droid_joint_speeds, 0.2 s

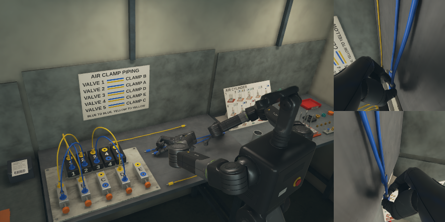R joints 85 30 -121 82 34 -90 63, 548 -351 28, -15 -79 -59, 98 -19 0, 0, tips 17 37 123, 16 60 124, 7 45 63, -11 43 56, -22 42 51. L joints 72 3 -99 56 17 -85 42, 625 119 28, 13 80 -59, -99 16 0, 0, tips 15 -36 125, 16 -59 126, 6 -44 65, -10 -40 58, -21 -41 53. Torso joints 337. Base. Camera -430 913 1110, 67 -54 -52, -60 -80 5

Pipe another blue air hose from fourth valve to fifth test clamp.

[0.24, 0.36, 0.26, 0.19, 0.13, 0.46, -0.22, 1.00, -0.014, -0.071, 0.036, -0.015, 0.068, 0.040, 0.000, 0.005, -0.005, 0.000, 0.000, 0.000, 0.000, 0.000, 0.000, 0.10, 0.43, 0.35, 0.90, 0.23, -0.37, 0.23, 1.00, -0.014, 0.060, 0.040, -0.015, -0.060, 0.045, 0.000, 0.000, -0.005, 0.000, 0.000, 0.000, 0.000, 0.000, 0.000, 0.000, 0.000, 0.000, 0.00]
